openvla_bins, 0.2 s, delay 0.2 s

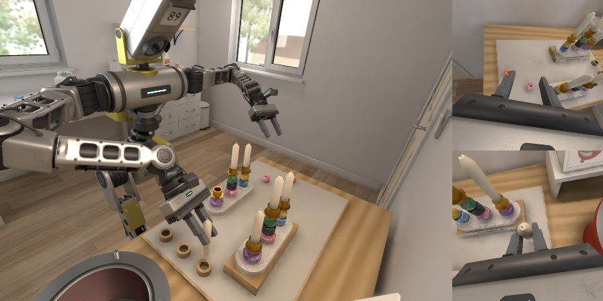R -42 198 535, 53 85 1, -55 36 -75, 19. L 184 -67 899, 35 89 -30, -86 18 -48, 50. Base. Camera 1372, 7 -88 -47

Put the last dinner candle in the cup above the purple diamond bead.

134 106 153 129 112 120 0 128 128 128 128 128 128 116 128 128 128
